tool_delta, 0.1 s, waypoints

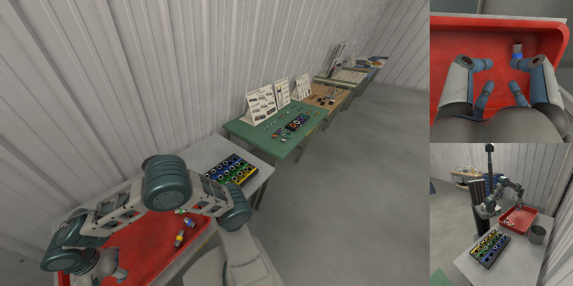R -361 663 90, -6 100 -7, -100 -5 1, 54, tips 0 -36 158, 37 0 158, 0 36 157, -36 0 157. Base. Camera 1561, 0 63 78, 100 0 0

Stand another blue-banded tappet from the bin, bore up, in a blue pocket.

R531528516497503490499i500500500m500499500r500500501 B500500500
